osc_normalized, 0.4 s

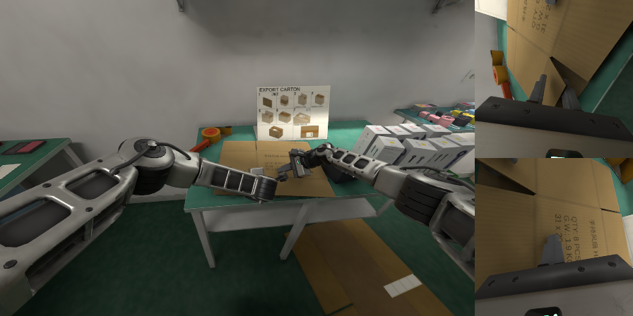R 633 -193 29, 35 59 -73, 87 10 49, 0. L 551 -63 42, 72 5 -70, -69 -9 -72, 30. Base. Head 0 40. Camera 124 0 527, 77 0 -64, 0 -100 0

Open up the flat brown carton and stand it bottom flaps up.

[0.000, 0.000, 0.000, 0.000, 0.000, 0.000, 1.00, 0.000, 0.002, -0.002, 0.000, 0.006, -0.005, 0.92, 0.000, 0.000, 0.000, 0.000, 0.000]
